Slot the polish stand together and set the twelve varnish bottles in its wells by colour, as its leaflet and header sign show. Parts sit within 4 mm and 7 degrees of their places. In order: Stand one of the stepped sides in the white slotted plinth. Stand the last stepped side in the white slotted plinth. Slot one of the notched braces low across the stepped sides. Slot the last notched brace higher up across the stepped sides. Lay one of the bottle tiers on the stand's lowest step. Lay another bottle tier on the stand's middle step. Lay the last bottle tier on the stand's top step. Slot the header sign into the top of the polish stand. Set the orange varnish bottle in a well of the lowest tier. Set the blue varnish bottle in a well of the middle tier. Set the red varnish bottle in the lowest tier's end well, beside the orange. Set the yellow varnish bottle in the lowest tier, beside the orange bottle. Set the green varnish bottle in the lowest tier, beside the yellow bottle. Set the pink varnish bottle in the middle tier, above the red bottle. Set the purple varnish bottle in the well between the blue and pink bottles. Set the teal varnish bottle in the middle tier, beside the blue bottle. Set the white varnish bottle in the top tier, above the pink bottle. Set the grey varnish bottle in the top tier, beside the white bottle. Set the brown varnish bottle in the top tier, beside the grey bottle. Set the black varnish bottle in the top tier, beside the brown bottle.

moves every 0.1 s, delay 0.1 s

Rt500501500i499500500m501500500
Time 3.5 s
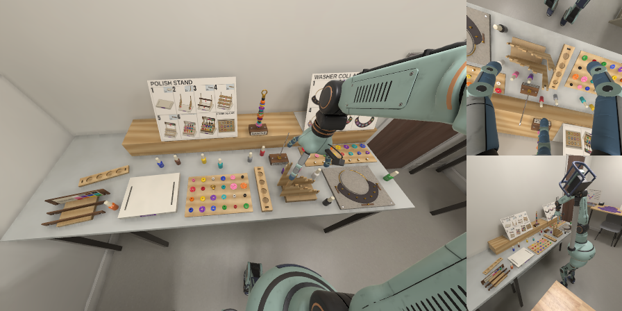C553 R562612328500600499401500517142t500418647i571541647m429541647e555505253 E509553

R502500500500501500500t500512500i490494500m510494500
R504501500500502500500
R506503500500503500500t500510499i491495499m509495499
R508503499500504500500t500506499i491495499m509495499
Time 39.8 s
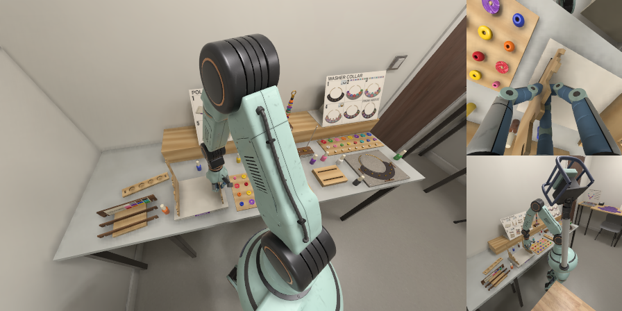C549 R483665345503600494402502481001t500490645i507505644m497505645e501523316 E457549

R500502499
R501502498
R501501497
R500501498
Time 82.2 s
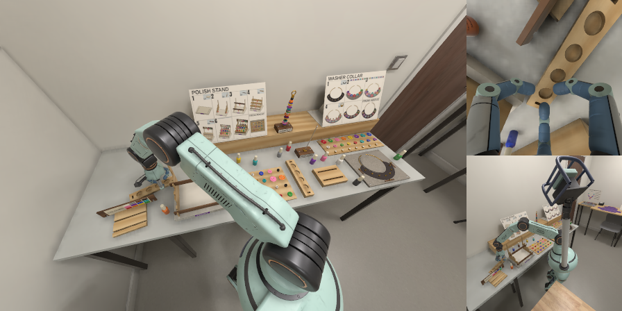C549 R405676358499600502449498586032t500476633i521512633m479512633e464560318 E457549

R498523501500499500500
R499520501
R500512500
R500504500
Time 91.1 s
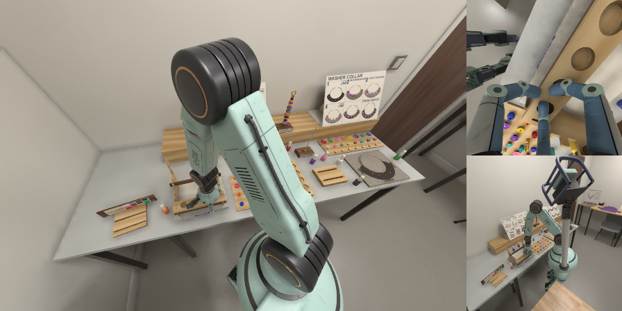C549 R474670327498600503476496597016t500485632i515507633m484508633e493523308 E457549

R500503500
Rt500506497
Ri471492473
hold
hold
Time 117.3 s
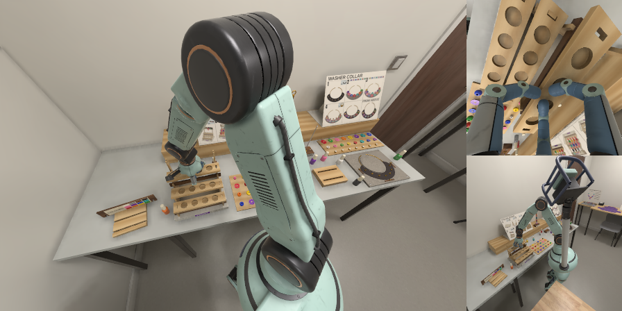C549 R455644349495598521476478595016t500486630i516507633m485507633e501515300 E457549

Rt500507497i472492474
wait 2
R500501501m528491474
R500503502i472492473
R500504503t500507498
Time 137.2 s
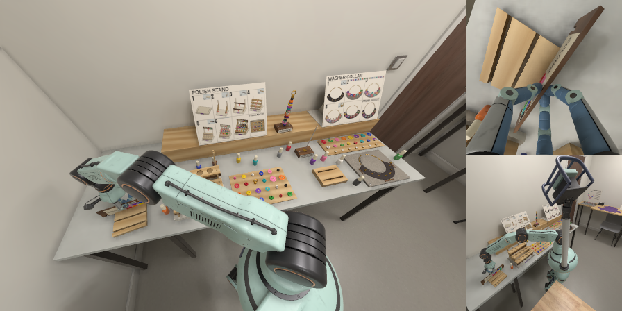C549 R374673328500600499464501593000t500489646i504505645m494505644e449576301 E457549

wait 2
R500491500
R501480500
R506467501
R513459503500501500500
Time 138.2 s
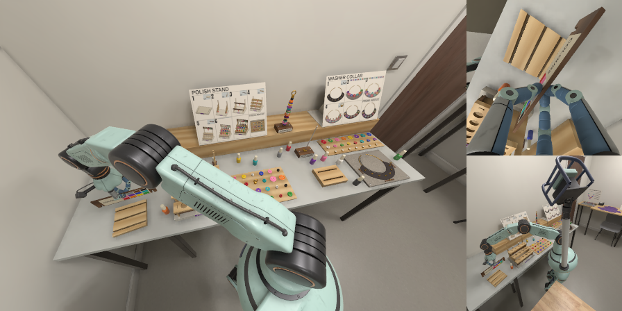C549 R382649331500600500465500594000t500489646i503505645m494505644e458554301 E457549

R543454515499502499500
R545458518500503499500
R548462521500503499500
R550466523499502499500
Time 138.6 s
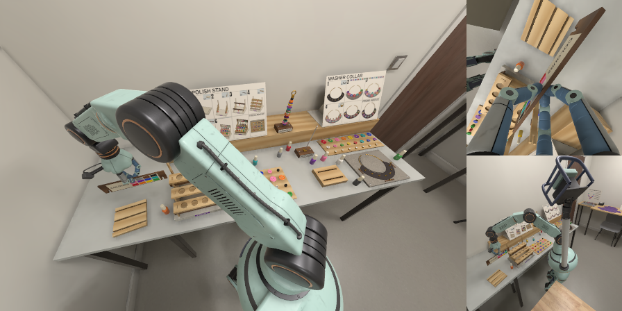C549 R400629337499600500469500595000t500489646i503505645m494505644e474534301 E457549

R552471525499502499500
R553476527500503499500
R554480530
R553484532500502499500
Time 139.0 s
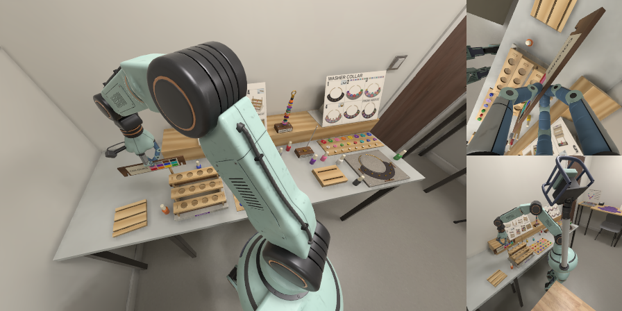C549 R422616347499600499472500596000t500489646i503505645m494505644e490521301 E457549

R551490532
R547494530499501499500
R537498524500501499500
R525501517500501499500
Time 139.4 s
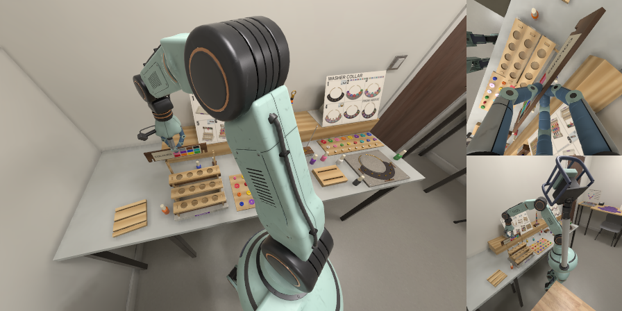C549 R444611360499600499474501597000t500489646i503505645m494505644e501516303 E457549

R513506509
R504510503
R500507501
R500502500
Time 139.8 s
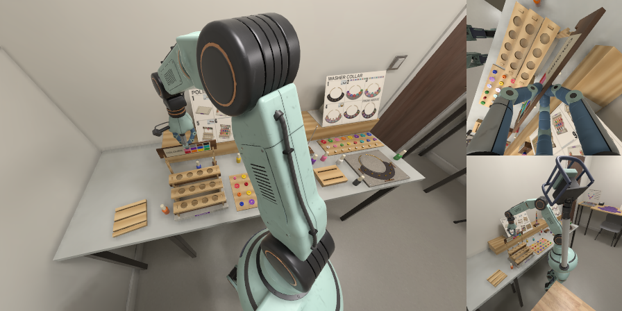C549 R451613365500600498475502597000t500489646i503505645m494505644e504516304 E457549

hold
hold
hold
R500501500
R500504500
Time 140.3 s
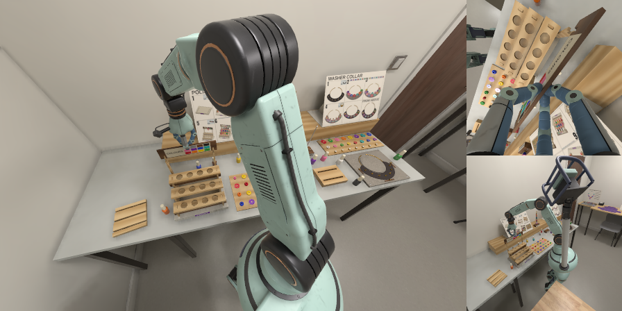C549 R451613365500600499475501597000t500489646i503505645m494505644e503516305 E457549

R500505500500500499500
R500505500
R500505500499499500500
R500506500499499500500
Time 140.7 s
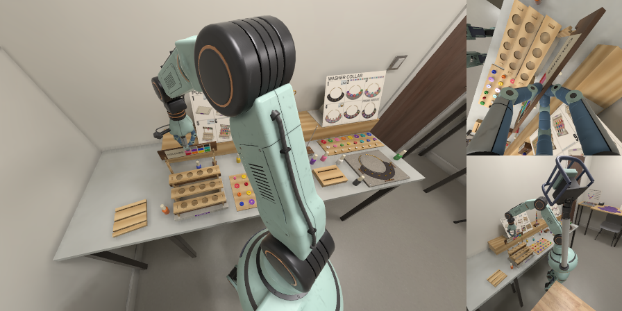C549 R451615365501600499475502597000t500489646i503505645m494505644e503517305 E457549

R500505500
R500505500
R500505500
R500506500
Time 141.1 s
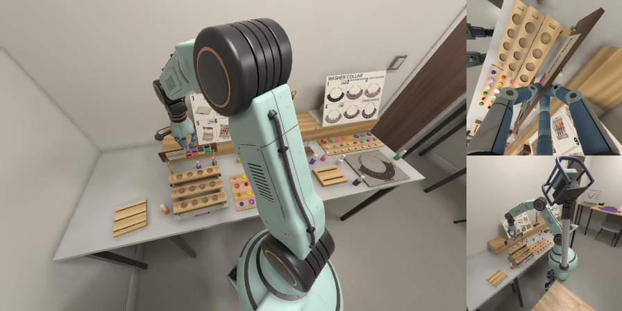C549 R451617365501600498474503596000t500489646i503505645m494505644e502517306 E457549

R500505500
R500505500
R500504500
hold
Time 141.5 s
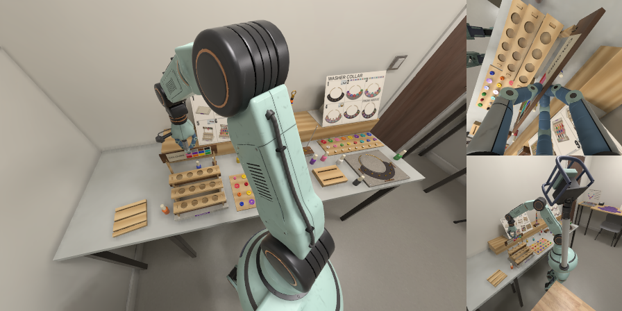C549 R451620365501600498474502597000t500489646i503505645m494505644e502518307 E457549

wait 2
R500500500
hold
R501501501
R500501501
hold
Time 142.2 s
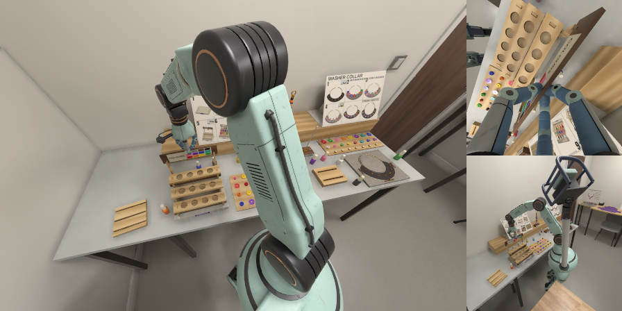C549 R451621365501600498474502597000t500489646i503505645m494505644e501518307 E457549

R499501500
R500501499
hold
R501501499
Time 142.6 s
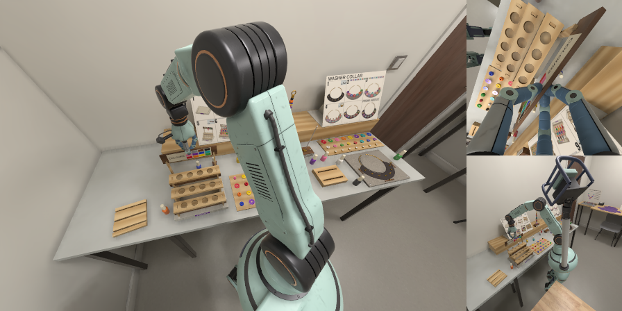C549 R451621365501600498474502597000t500489646i503505645m494505644e501518307 E457549

R501501499
R501501499
R500501498
hold
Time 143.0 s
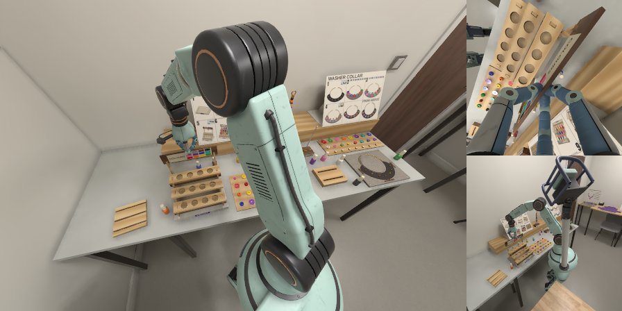C549 R451621365501600498474502597001t500489646i503505645m494505644e501518307 E457549

hold
R500500500
R500500501
hold
hold
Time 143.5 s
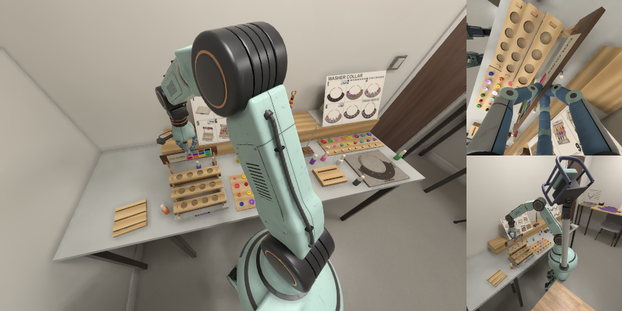C549 R451622365501600498474502596000t500489646i503505645m494505644e501518307 E457549

hold
R500502500
R500505500
R500506500
R500506500
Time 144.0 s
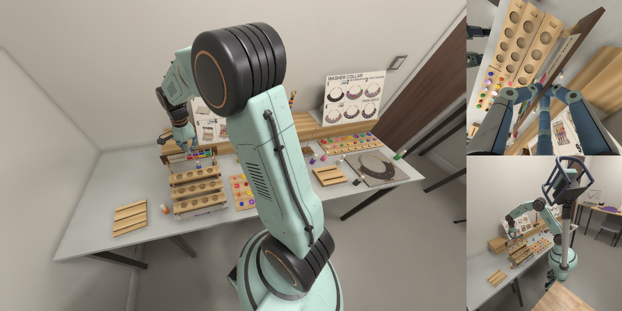C549 R451623365501600498474502596000t500489646i503505645m494505644e501519308 E457549

R500505500
R500505500
hold
hold
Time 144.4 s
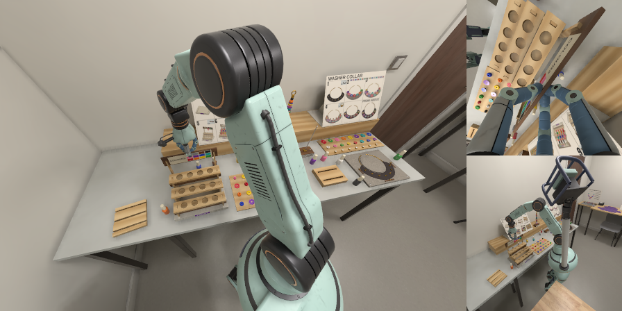C549 R451625365501600498474502596000t500489646i503505645m494505644e500519308 E457549

hold
R500501500t500515491i483489486m516490488
Rt500500501i499500500m501500500
Rt500498500i502501500m498501500
Rt500496500i503502500m497502500
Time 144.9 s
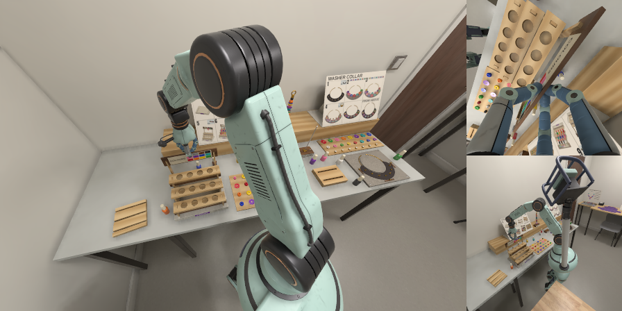C549 R451625365501600498474502597004t500487647i505506646m493506645e500519308 E457549

Rt500497499i503501499
Rm499500500
Rt500500499
Rt500501500
hold
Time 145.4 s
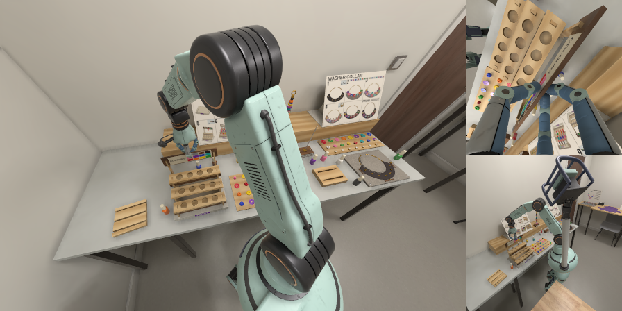C549 R451625365501600498474502597009t500485646i508507645m490507645e500519308 E457549

hold
R501492500t500495500i508503501m495502501
R500484499t500494500i509504501m493503501
R498484496t500494500i510504501m492504501
R494489491t500496501m494503501
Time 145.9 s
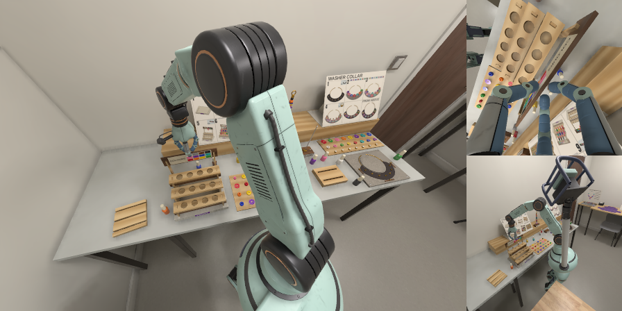C549 R451621365501600498474502597020t500480646i515510646m485509645e501518307 E457549

R487494481
R480499470
R473509461500499500500i501500500
R469520457501497500500
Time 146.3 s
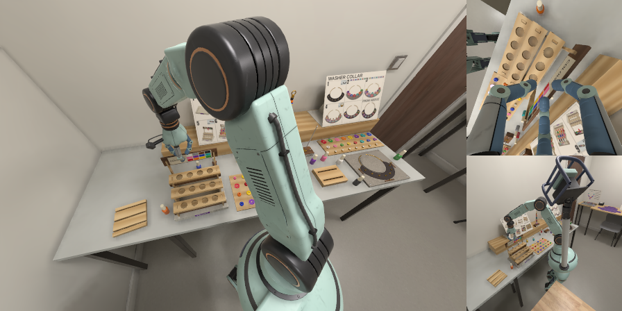C549 R444619355501600498474502596029t500477647i519512646m481511646e501517303 E457549

R469531459502491501500
R470538462503485501500
R472543465505481501500
R474545467506478501500
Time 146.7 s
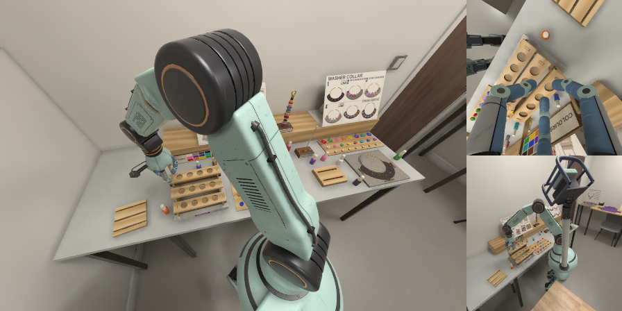C549 R431634338501600503459498591029t500477647i520512646m481511646e493519299 E457549

R476546470506479501500
R479543474505483501500
R483536480503488501500
R487527486502492501500
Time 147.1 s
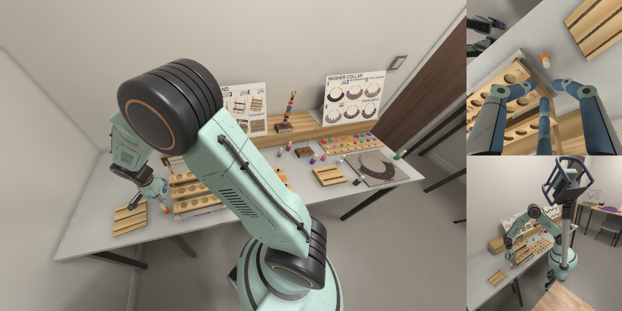C549 R422653325499599511435491575029t500477647i520512646m481511646e480526296 E457549

R493519493
R498513498
R500507500
R500502500
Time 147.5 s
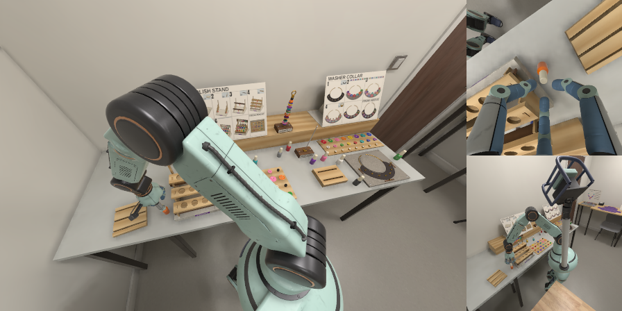C549 R419660323498599512431490572029t500477647i520512646m481511646e474531296 E457549

hold
hold
hold
R500506500
R500512500t500503499i497498500m502498500
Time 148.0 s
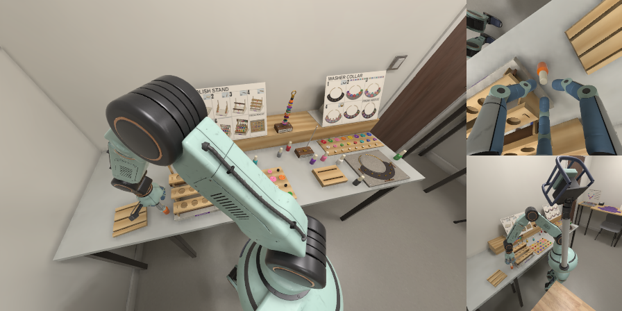C549 R419661323497599512432490572029t500477647i520512646m481511646e474531296 E457549

R499517500t500504499i496497499m503498499
R499519501t500505500i497498500m503498500
R500517500t500502499i498499499m502499499
R500512500t500505498i494496497m506496497
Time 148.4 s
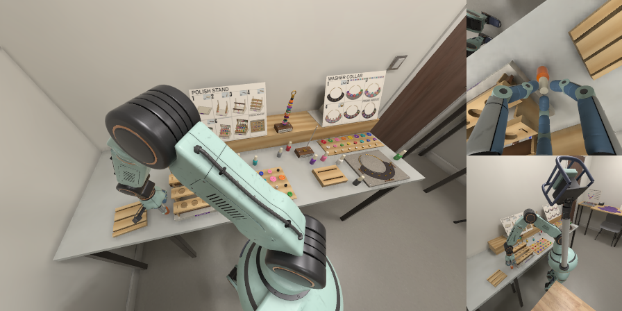C549 R419668323498599512432490572022t500482646i517510646m484509646e470535298 E457549

R500506500t500501500i499499500m501500500
Rt500504499i496497499m504498499
Rt500506498i492496497m507496497
Rt500508496i490495495m509495495
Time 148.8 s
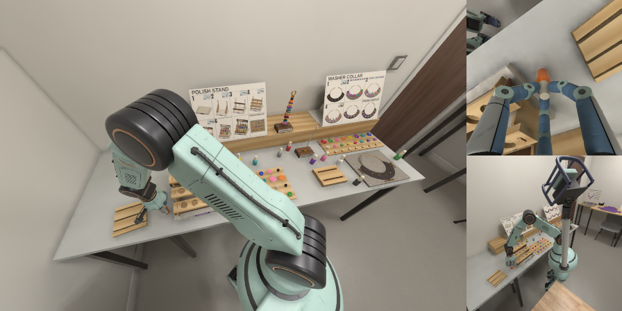C549 R419670323497599512432490572014t500485645i513507645m487508645e469537298 E457549

Rm508495496
R500500500t500507497i492495496
hold
hold
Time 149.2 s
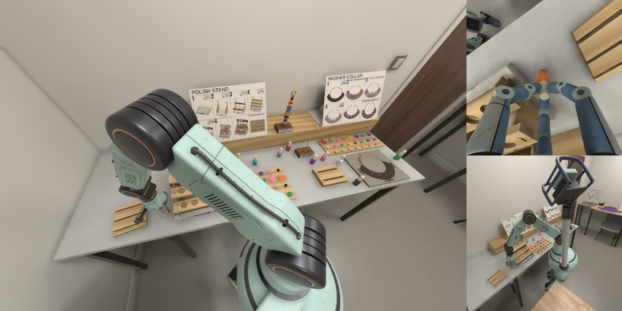C549 R419670323497599512432490572012t500486645i512507645m488507644e469537298 E457549

hold
R500491500
R501479499
R505466495
R511458492
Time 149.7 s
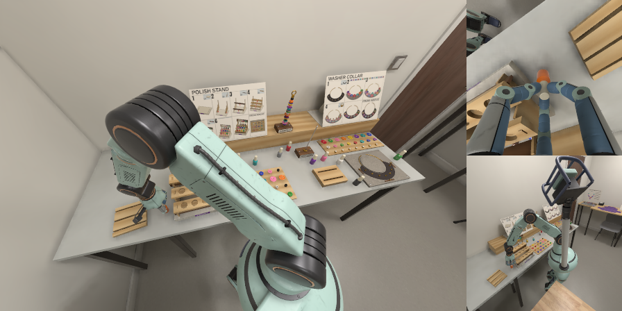C549 R419666323497599512432490572012t500486645i512507645m488507644e471534297 E457549

R520456489
R529461489
R540472497499499499500
R550484507
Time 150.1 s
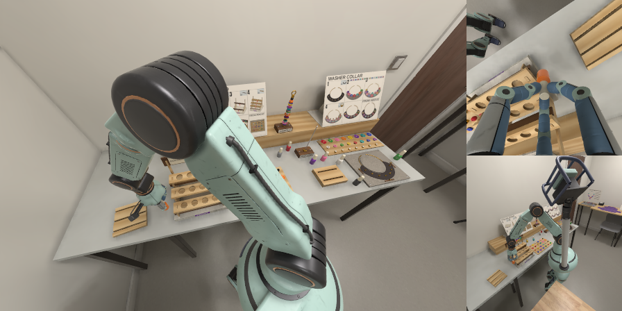C549 R427648319497599512432489572012t500486645i512507645m488507644e485521292 E457549

R552496514
R549504516
R537508514
R525508511
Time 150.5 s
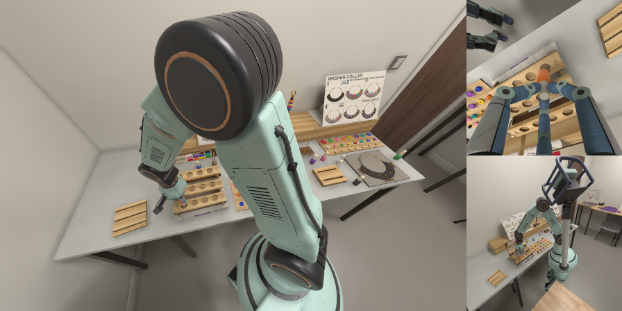C549 R448645323497599511431490572012t500486645i512507645m488507644e498514292 E457549

R513510506
R505511502
R500507500
hold
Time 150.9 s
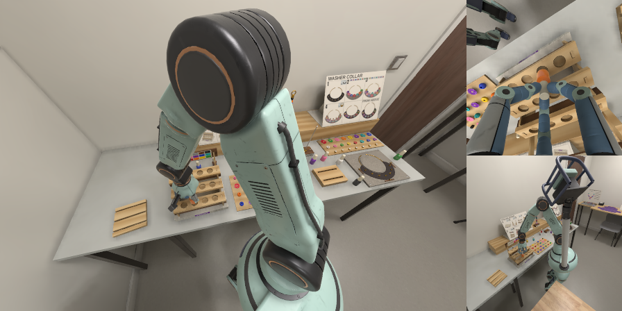C549 R455649326497599511431490572012t500486645i512507645m488507644e499514294 E457549

hold
hold
hold
R501504501
R501508501499499500500
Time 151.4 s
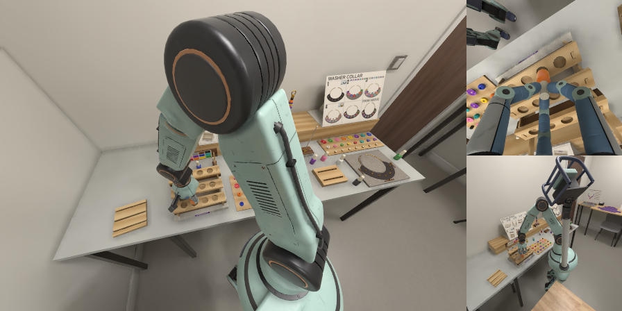C549 R455650326498599511431490572012t500486645i512507645m488507644e498514294 E457549

R501510501
R500509500
R500507500
R500506500
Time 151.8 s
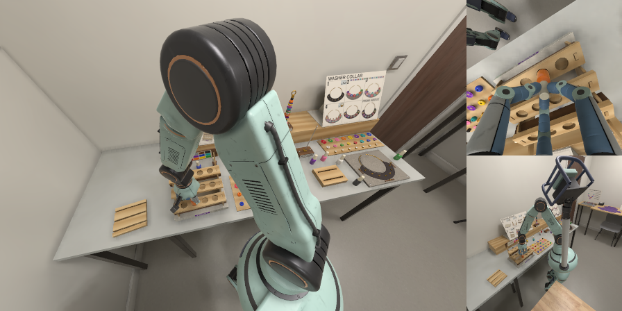C549 R455653326498599510430491571012t500486645i512507645m488507644e496516296 E457549

hold
hold
hold
Rt500505498i494495497m506497497
Rt500502499i498498499m502499499
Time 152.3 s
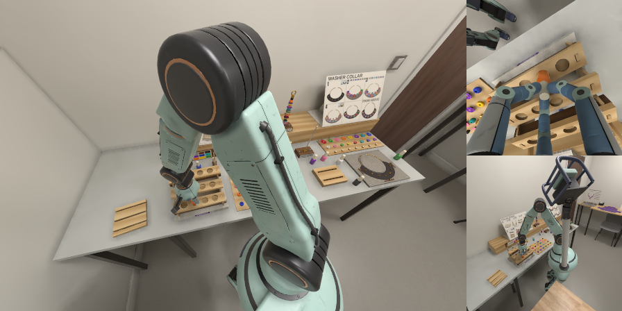C549 R455655326497599510430491571012t500486645i512507645m488507644e495517297 E457549

Rt500499500i501501500m499500500
Rt500497500i502501500m498501500
Rt500498500
R500501500
hold
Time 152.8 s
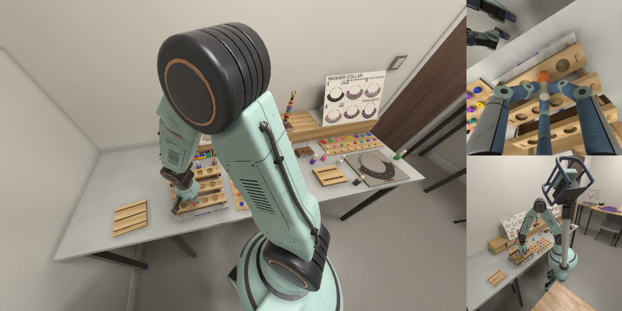C549 R455655326497599510430491571017t500483645i514508645m486508645e495517297 E457549

hold
R500491500t500498500i502501500m498501500
R500480500
R500467504t500497500i502501500
